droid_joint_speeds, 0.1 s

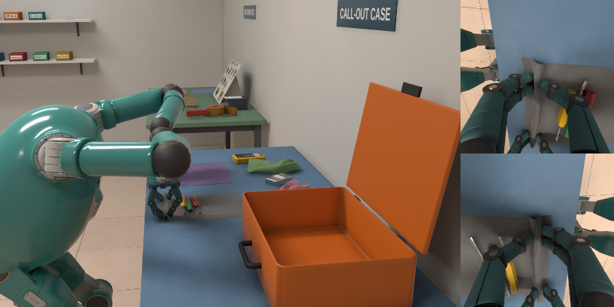R joints 113 62 -75 136 -87 86 100, 352 -103 817, 0 0 -100, -100 0 0, 12, tips 0 -15 146, 12 14 146, -12 14 146. L joints 124 51 -85 130 -86 79 105, 353 44 817, 1 -1 -100, 100 1 1, 10, tips 0 13 146, 12 -15 146, -12 -13 146. Torso joints 345. Base. Camera 346 -1591 1419, 13 95 -27, 99 -14 -1

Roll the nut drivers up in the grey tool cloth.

[0.00, 0.00, 0.00, 0.00, 0.00, 0.00, 0.00, 0.97, 0.000, 0.012, 0.000, 0.000, -0.014, 0.000, 0.000, -0.009, 0.000, -0.01, -0.01, -0.01, -0.01, -0.02, 0.00, 0.00, 0.99, 0.000, -0.012, -0.001, 0.000, 0.011, -0.001, 0.000, 0.014, -0.001, 0.000, 0.000, 0.000, 0.00]
